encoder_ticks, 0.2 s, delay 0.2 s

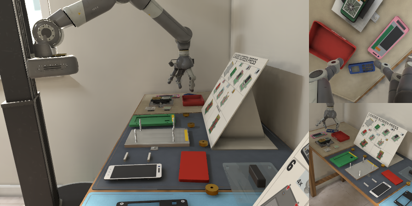R joints 5 58 7 72 -23 59 -111, 738 -1 74, 1 1 -100, -15 99 1, 89, tips 0 -62 176, 30 125 157, 0 50 178, -30 125 157. Torso joints 811. Camera 146 -1203 326, 31 92 -25, 94 -33 -6
2102,2706,2132,2867,1786,2715,789,89,0,-62,176,30,125,157,0,50,178,-30,125,157,811

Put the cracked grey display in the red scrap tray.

2106,2624,2099,3033,1846,2614,962,58,0,-48,175,30,125,157,0,31,160,-30,125,157,811
